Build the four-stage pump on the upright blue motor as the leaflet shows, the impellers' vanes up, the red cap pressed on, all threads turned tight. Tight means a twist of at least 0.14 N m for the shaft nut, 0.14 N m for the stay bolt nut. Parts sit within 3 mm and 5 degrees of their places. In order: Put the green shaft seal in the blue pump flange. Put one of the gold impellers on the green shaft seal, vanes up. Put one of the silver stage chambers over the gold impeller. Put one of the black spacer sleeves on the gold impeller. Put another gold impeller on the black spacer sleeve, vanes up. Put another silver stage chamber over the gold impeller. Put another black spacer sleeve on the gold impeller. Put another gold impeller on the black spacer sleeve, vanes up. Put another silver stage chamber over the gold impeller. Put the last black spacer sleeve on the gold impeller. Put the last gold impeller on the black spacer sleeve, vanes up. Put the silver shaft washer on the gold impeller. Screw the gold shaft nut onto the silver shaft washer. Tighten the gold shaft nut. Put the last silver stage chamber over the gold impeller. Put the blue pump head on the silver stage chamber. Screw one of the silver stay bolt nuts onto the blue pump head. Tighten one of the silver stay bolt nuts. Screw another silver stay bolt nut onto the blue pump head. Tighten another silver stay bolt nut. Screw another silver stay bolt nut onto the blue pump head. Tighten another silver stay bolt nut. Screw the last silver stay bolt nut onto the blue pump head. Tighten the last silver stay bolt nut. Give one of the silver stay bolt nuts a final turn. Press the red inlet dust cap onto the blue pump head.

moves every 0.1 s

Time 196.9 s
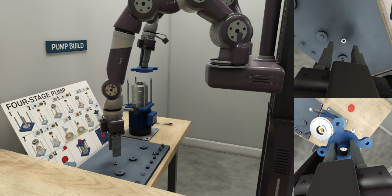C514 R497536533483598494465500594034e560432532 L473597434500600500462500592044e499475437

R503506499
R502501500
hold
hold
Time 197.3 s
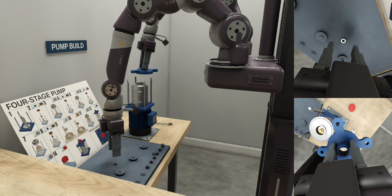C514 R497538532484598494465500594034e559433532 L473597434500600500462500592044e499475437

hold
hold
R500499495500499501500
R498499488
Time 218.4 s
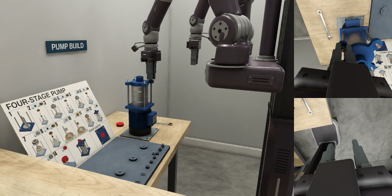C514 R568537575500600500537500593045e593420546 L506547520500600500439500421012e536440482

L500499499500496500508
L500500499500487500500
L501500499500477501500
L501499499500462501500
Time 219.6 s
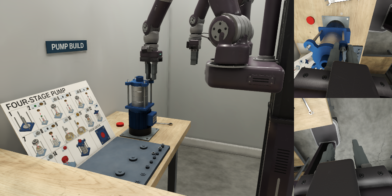C514 R568537575500600500537500593045e593420546 L506547520500600500591500459020e536440482

L501499498500444500500
L501499499500444500500
L501499499500444500500
L501499499499444500500
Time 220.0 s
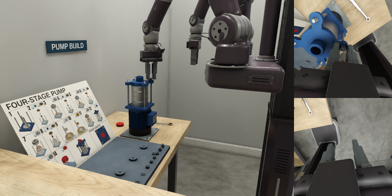C514 R568537575500600500537500593045e593420546 L506547520500600500595500531020e536440482

L501499499499444500500
L501499499500444500500
L500499499500444500500
L500499498500444500500
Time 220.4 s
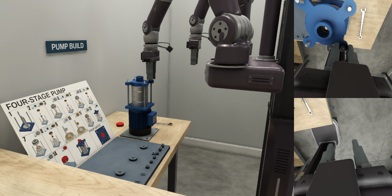C514 R568537575500600500537500593045e593420546 L506547520500600500531500595020e536440482

L501500498500444500500
L501500499500444501500
L501499499499444501500
L501499499499444500500
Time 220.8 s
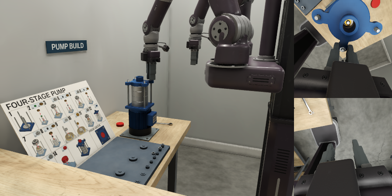C514 R568537575500600500537500593045e593420546 L506547520500600500460500592020e536440482

L501499499500444500500
L500499499500444500500
L500499499500448500500
L501499499500467501500
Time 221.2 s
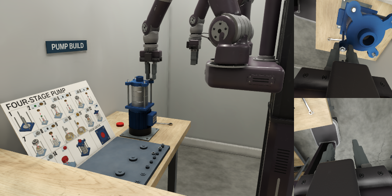C514 R568537575500600500537500593045e593420546 L506547520501600500405501532020e536440482

L501499499500488501500
hold
hold
L501499498500502500480
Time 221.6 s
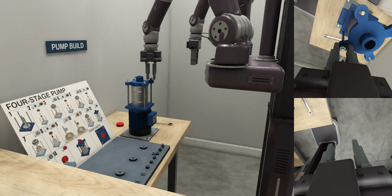C514 R568537575500600500537500593045e593420546 L506547520500600500401500513020e536440482

L501499498500504500500
L500499499500513500500
L500499499501524500500
L500499499501536500500
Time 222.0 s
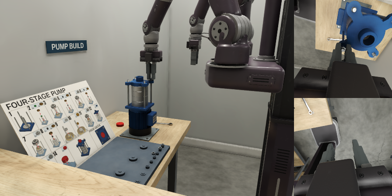C514 R568537575500600500537500593045e593420546 L506547520500600500405500532012e536440482

L500499499500546500500
L500499499500551500500
L500499499500552499500
L500499499500551499500
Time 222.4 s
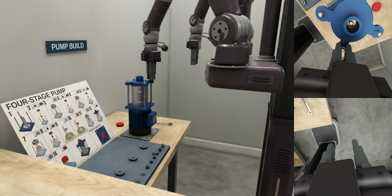C514 R568537575500600500537500593045e593420546 L506547520500600500459500591012e536440482

L500499499501551500500
L500499499501552500500
L500500499500552500500
L500500499500552500500
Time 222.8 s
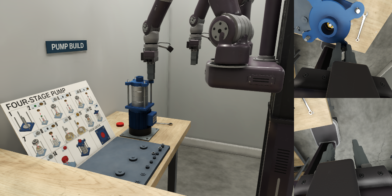C514 R568537575500600500537500593045e593420546 L506547520500600500534500594012e536440482

L500500499501552500500
L500500499501552499500
L500500499500552500500
L500500499500552500500
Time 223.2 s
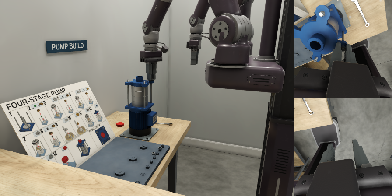C514 R568537575500600500537500593045e593420546 L506547520500600500590500543012e536440483

L500500499501551500500
L500500499501552500500
L500500499501552500500
L500500499500552500500
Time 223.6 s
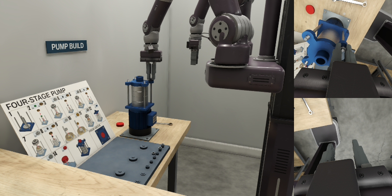C514 R568537575500600500537500593045e593420546 L506547520500600500595500468012e536440482

L500500499500552500500
L500500499501551499500
L500500499501551499500
L500500499500552500500
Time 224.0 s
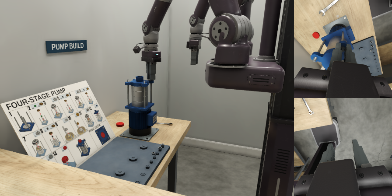C514 R568537575500600500537500593045e593420546 L506547520500600500546500411012e536440482

L500500499500552500500
L500500499501552500500
L500500499501552500500
L500500499501552500500
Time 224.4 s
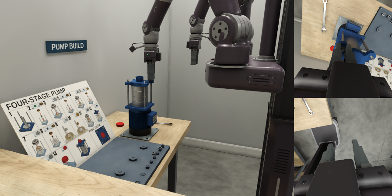C514 R568537575500600500537500593045e593420546 L506547520500600499471499404012e536440483

L500500499501548500500
L500500499501530500500
hold
hold
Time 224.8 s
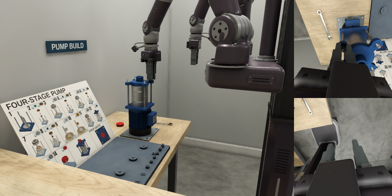C514 R568537575500600500537500593045e593420546 L506547520500600500439500421012e536440483

L500500499500500500500
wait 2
L500500499500499500510
L500500499500496500508
L500499499500487500500
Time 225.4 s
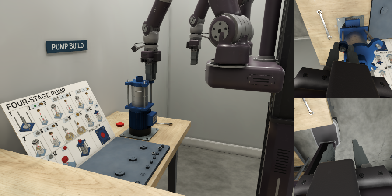C514 R568537575500600500537500593045e593420546 L506547520500600500440500420020e536440483

L501499499500476500500
L501499499500462500500
L501499498500451501500
L501499498500445501500
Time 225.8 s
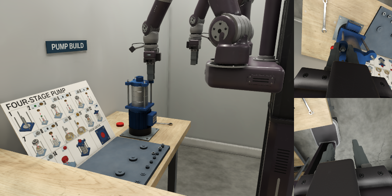C514 R568537575500600500537500593045e593420546 L506547520500600500489500401020e536440482

L501499499500444500500
L501499499499444500500
L500499499499444500500
L501499499500444500500
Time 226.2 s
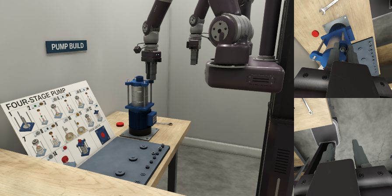C514 R568537575500600500537500593045e593420546 L506547520500600500566500425020e536440483

L501499499500444500500
L501499499499444500500
L500500499499444500500
L501500499500444500500
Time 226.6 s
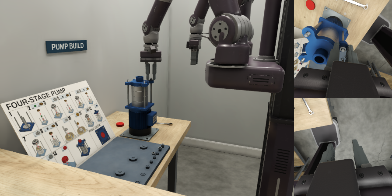C514 R568537575500600500537500593045e593420546 L506547520500600500600500499020e536440483

L501499499500444501500
L501499498500444500500
L501499498500444500500
L500499499499444500500
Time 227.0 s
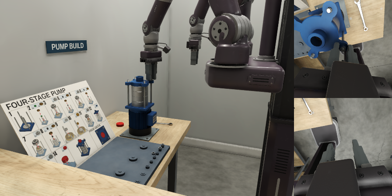C514 R568537575500600500537500593045e593420546 L506547520500600500575500566020e536440482

L500499499499444500500
L501499499500444500500
L501499499500444501500
L501499499500444501500
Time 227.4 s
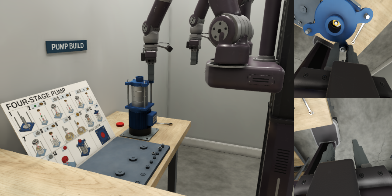C514 R568537575500600500537500593045e593420546 L506547520500600500491500600020e536440483

L501500499500444500500
L501499499500444500500
L500499499500444500500
L501499499500444500500
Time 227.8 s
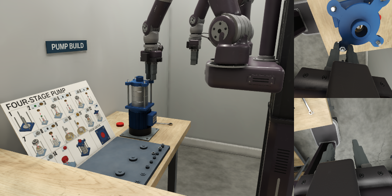C514 R568537575500600500537500593045e593420546 L506547520500600500427500568020e536440483

L501499498500448500500
L501499498500467500500
hold
hold
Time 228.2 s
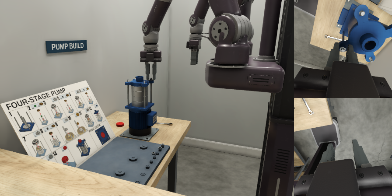C514 R568537575500600500537500593045e593420546 L506547520500600500401500514020e536440482

L500499499500500501500
hold
L501499499500500500500
L501500499500501500480
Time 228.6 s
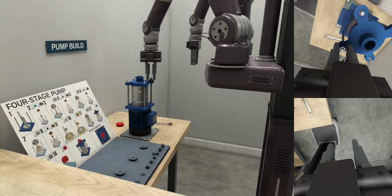C514 R568537575500600500537500593045e593420546 L506547520500600500401500514020e536440482

hold
L500499499500504500500
L500499499500513500500
L500499499500524500500
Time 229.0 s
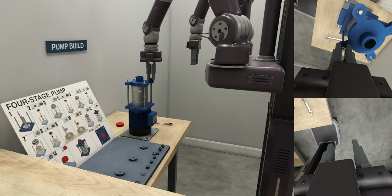C514 R568537575500600500537500593045e593420546 L506547520500600500403500523012e536440482

L500500499500538500500
L500500499501549500500
L500500499501554499500
L500500499500556499500
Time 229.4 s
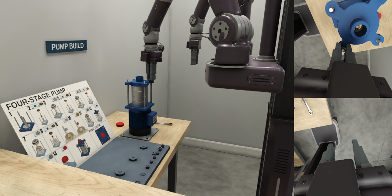C514 R568537575500600500537500593045e593420546 L506547520500600500438500578012e536440482

L500500499500556500500
L500500499500556500500
L500500499501556500500
L500500499501556500500
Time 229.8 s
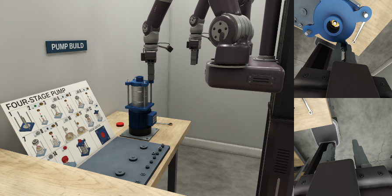C514 R568537575500600500537500593045e593420546 L506547520500600500516500599012e536440483

L500500499501556500500
L500500499500556500500
L500500499500556500500
L500500499501556500500
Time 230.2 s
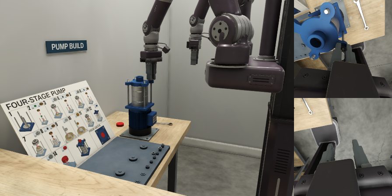C514 R568537575500600500537500593045e593420546 L506547520500600500584500554012e536440483

L500500499501556500500
L500500499500555500500
L500500499500556500500
L500500499501556499500
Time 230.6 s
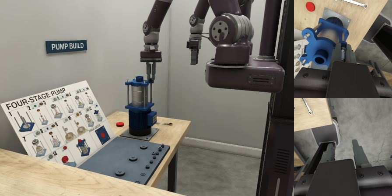C514 R568537575500600500537500593045e593420546 L506547520500600500597500474012e536440483

L500500499501556499500
L500500499500556500500
L500500499500556500500
L500500499501556500500
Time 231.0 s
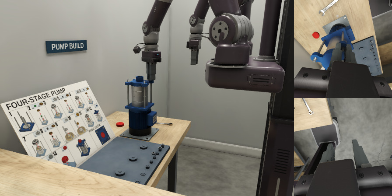C514 R568537575500600500537500593045e593420546 L506547520500600500546500411012e536440483

L500500499501556500500
L500500499501556500500
L500500499501556500500
L500500499501552500500
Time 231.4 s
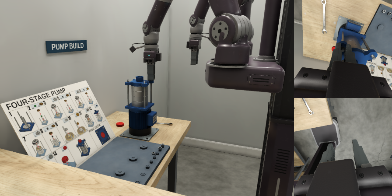C514 R568537575500600500537500593045e593420546 L506547520500600500464500407012e536440483

L500500499501532500500
L500500499500512500500
L500500499500502500500
hold
